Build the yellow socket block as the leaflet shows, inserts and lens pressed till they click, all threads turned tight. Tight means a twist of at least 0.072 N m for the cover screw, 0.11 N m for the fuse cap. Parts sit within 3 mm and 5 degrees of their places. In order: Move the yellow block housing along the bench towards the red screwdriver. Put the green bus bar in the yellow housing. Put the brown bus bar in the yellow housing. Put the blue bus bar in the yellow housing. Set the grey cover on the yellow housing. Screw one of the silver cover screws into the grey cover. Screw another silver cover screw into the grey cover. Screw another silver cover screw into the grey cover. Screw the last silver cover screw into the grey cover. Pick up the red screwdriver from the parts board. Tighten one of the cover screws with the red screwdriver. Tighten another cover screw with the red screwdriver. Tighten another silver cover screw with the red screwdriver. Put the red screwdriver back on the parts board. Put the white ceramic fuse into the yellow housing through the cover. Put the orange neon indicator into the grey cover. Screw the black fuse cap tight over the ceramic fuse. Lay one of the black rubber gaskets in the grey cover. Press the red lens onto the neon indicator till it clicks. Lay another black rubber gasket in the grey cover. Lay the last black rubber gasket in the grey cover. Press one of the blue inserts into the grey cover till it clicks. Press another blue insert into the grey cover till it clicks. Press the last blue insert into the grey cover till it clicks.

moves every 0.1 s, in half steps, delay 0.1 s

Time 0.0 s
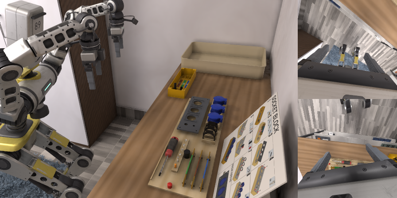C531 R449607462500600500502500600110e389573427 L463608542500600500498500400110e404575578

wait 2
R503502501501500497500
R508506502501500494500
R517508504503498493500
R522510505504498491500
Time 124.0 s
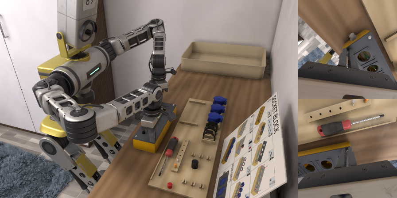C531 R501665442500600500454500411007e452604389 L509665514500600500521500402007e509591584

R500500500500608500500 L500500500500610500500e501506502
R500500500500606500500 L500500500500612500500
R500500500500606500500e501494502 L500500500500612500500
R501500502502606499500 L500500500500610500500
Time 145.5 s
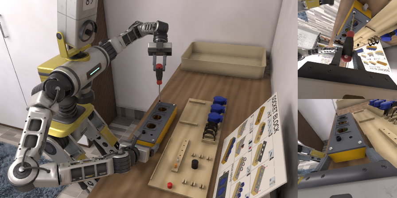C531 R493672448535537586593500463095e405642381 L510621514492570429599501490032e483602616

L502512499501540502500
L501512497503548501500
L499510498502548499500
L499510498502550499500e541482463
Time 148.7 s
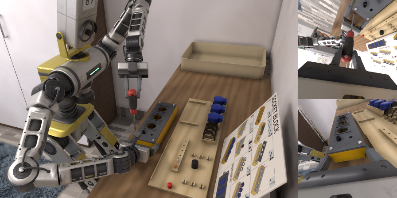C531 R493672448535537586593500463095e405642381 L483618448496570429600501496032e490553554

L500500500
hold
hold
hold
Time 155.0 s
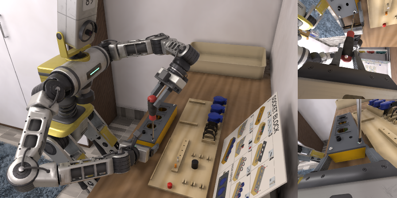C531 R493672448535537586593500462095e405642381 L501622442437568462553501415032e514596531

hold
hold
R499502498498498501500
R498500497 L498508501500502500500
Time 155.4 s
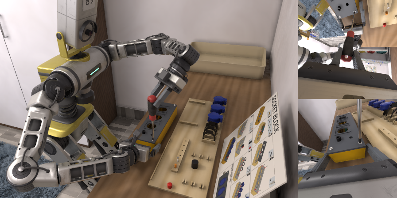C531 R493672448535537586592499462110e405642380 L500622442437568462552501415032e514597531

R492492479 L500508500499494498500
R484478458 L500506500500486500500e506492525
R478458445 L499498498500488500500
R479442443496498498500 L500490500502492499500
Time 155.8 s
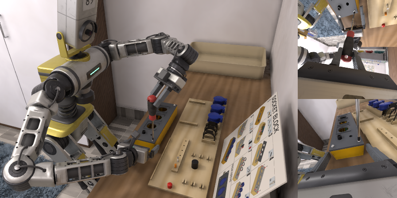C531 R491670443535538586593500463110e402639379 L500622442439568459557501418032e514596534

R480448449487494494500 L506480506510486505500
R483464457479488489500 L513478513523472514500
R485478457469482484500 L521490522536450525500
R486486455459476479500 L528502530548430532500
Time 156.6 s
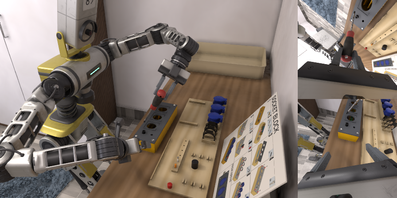C531 R483658421526570567594465500110e397624376 L508620451448571452585551484032e514587545

R480500437431432484500 L532520529547414546500
R481498434433430490500 L531524528545414547500
R480498437438428498500 L529530524544414548500e489474523
R480496442444428504500 L527536521542414549500e486472516
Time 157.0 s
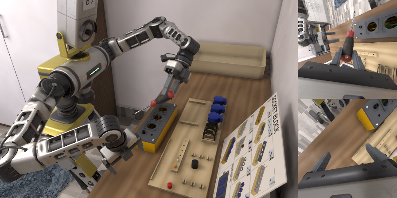C531 R478657406513594532572469562110e403624375 L515624457456573447550569553032e512581554

R485496453458442507500 L526542519542414549500e488476507
R490498469472462508500 L525546518540414550500e488478500
R496500486485482507500 L525550513537412552500e493486497
R500500496495494503500 L525552510534412552500e501502502
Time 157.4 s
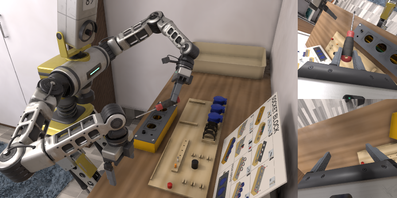C531 R475656396501600502538498592110e409624375 L521633462465575444478552583032e510576556

L519554505528418549500e509518504
L513554499523428545500e513524502
L509548492517444534500e509518492
L502542485512462523500
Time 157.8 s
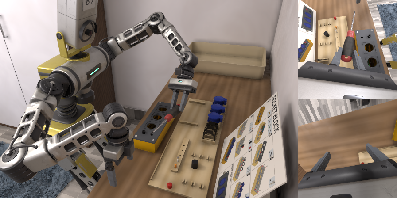C531 R475656395500600500536500593110e410624375 L526645463473576441420516557032e511579556

L493546469508474516500
L486556455505482511500
L479564440503490505500
L476566435
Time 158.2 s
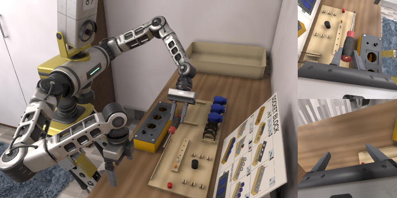C531 R475656395500600500536500593110e410624375 L525656456476577441408500538032e512582548

L481564453
L492556479
L500538496
L500522500
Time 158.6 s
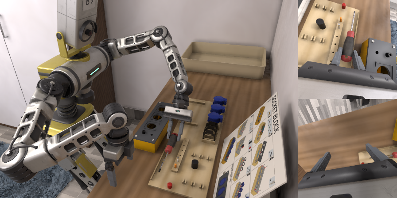C531 R475656395500600500536500593110e410624375 L521670446476577441407499537032e514591537

L500510500
hold
hold
L500500500500500500511
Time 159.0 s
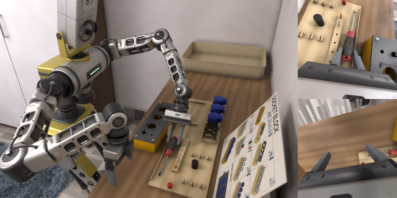C531 R475656395500600500536500593110e410624375 L521673446476577441407500537032e514593537

hold
hold
hold
R500498500 L500494500
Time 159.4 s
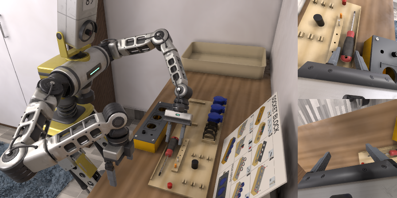C531 R475656395500600500536500593110e410624375 L521673446476577441407500537043e514593537

R500484500e498484497 L500474500
R505472504500500500460e507476496 L499448503
R533474520500500500460e537482499 L497428511503500501500
R564484536500500500460e571482505 L498422527508500498540
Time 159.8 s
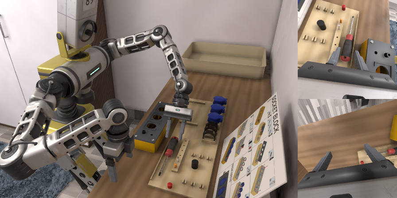C531 R476653396500600500536500593086e410621375 L521665447476577441407500537043e513589538

R586496548500500500460e591480514 L497442563521500492540e471422529
R594508553500500500463e595480521 L490468598532502487540e471428544
R597514555e595480528 L489490615537502484527e474446553
R598514557e593482537 L488502622540502485500e479462558
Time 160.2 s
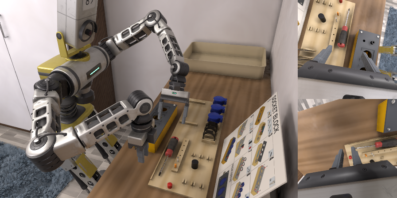C531 R495653406499600500536500593024e429617378 L519654463482588455407500537107e508573545

R597514555 L488506625542502484500e485476559
R596516553 L488506625542502484500e487486559
R585528546501500497500 L490506621540502485500e491494557
R565542537 L492510613538500486500e491496546
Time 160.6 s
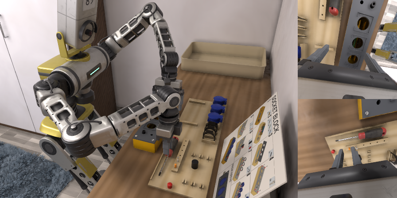C531 R516656418499600500536500593024e450615388 L517655490494598484408500538110e504567558

R539548521 L493526577527500490500e501506525
R517548508 L495538538514502496500e512520509
R506530501 L498528513506502499500e513518502
L500510504502500499500
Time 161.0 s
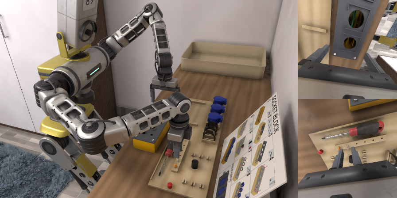C531 R523665422500600500536500593024e457618394 L516661504500600500408500539110e504569565

hold
L500500500
hold
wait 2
R500512500500500500491 L502520499
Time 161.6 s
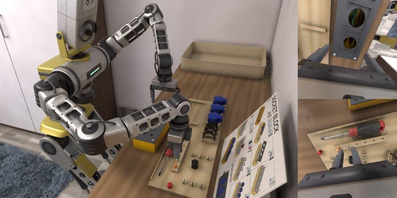C531 R523666422500600500536500593024e457619394 L516661504500600500408500539110e505570565

R500524500 L504540500e519526493
R502526499 L503546501e524538497
R501520502 L502538499e518530498
R501512502 L500522500
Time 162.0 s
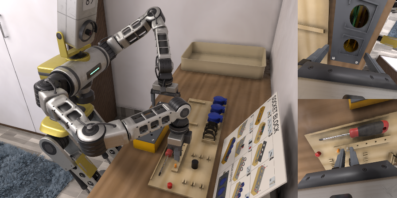C531 R523669422500600500536500593015e457621394 L516668504500600500408500539110e508574564

R500504500
hold
L500500500500502500460
L500500500500502500460
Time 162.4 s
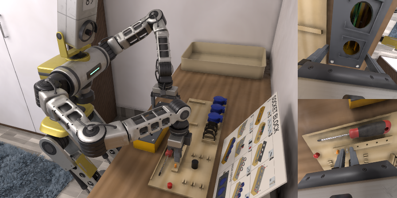C531 R523671422500600500536500593015e457621394 L516671504500600500408500539110e509576564

L500500500500500500460
L500500500500500500490
L500500500500500500460
L500500500500500500460
L500500500500500500460
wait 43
R500500500500500500485
hold
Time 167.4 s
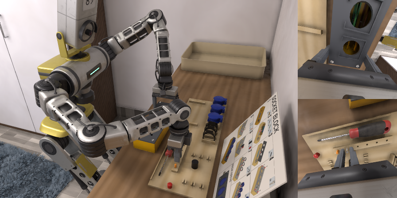C531 R523671422500600500536500593015e457621394 L516671504500600500408500539096e509576564

hold
hold
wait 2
R500480500
R498456501
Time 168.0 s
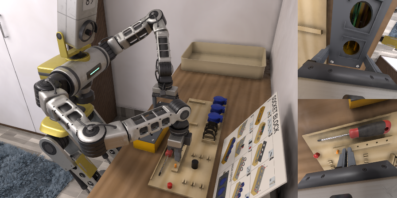C531 R523671422500600500536500593005e457621394 L516671504500600500408500539096e509576564

R493434507
R481426519
R457440545500502500500
R435464566e487478487
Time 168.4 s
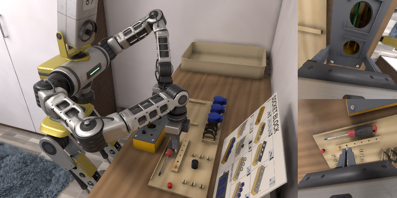C531 R520656425501600500536500593005e457616394 L516671504500600500408500539096e509576564

R423486578e488480488
R419496583501502502500e494488494
R418500584
R420502580501502502500
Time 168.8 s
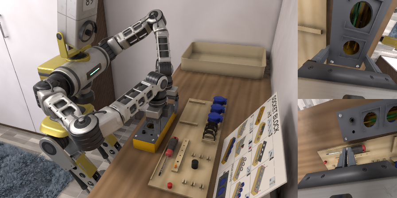C531 R504653442501600499538500593005e454612391 L516671504500600500408500539096e509576564

R435502566501502502500
R454502547
R477502524
hold
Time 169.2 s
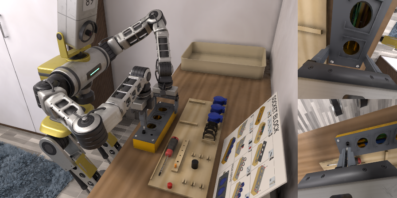C531 R491653455501600500539500592005e456612393 L516671504500600500408500539096e509576564

R498500501
hold
hold
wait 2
R499506503493500481500
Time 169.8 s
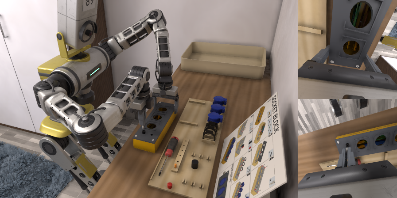C531 R491653455500600500539500592005e457613393 L516671504500600500408500539096e509576564

R498512504486500462500
R495512503483500457500
R495510503486500462500
R497512502490500476500
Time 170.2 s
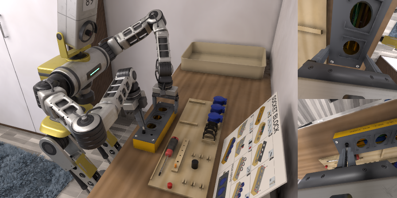C531 R490656456526596490539499592005e456612392 L516671504500600500408500539096e509576564

R498514501
R498510501
hold
R498506501
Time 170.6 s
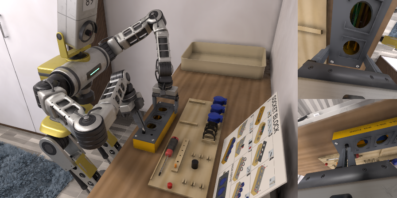C531 R490657456533593487539500592005e456612393 L516671504500600500408500539096e509576564

R498506501
R500502500504500507500
R500502500507500515500
R503502498510500520500
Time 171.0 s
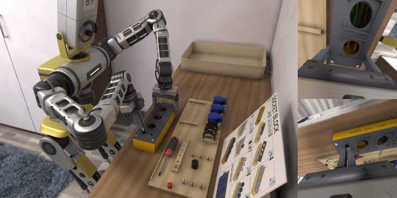C531 R489658456529595488539499592005e456613393 L516671504500600500408500539096e509576564

R503500498510500524500
R506500499510500524500
R506500499509500523500
R505500497508500521500
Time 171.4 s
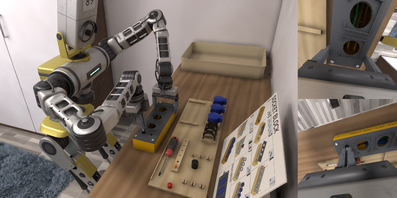C531 R490658456512599496539499592005e456614392 L516671504500600500408500539096e509576564

R503500498508500516500
R502500499506500510500
hold
hold
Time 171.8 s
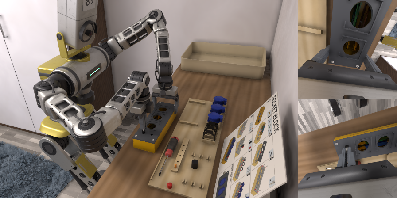C531 R491658455501600501539499592005e456615393 L516671504500600500408500539096e509576564

hold
R502508499
R502516499
R500518500
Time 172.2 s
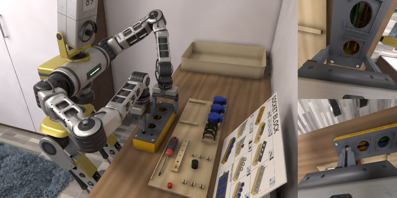C531 R491659455501600501539499592005e456615392 L516671504500600500408500539096e509576564

R500514500
R500508500
hold
hold
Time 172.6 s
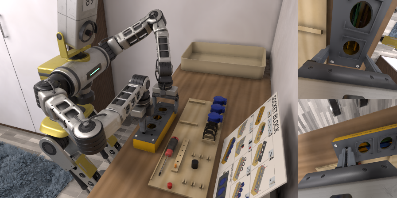C531 R491662455502600501539499592005e455617392 L516671504500600500408500539096e509576564

R500500500498500501510
hold
hold
hold
R500498500
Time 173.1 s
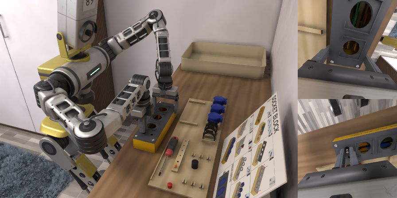C531 R491662455501600500539500592015e456617393 L516671504500600500408500539096e509576564

R500486500
R502472496500500500509
R521470473
R539476445500498500500
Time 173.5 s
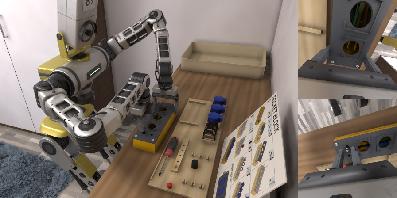C531 R491659455501600500539499592024e456615393 L516671504500600500408500539096e509576564

R553488425
R559498417500498500500
R562504415
R562504415500498500500
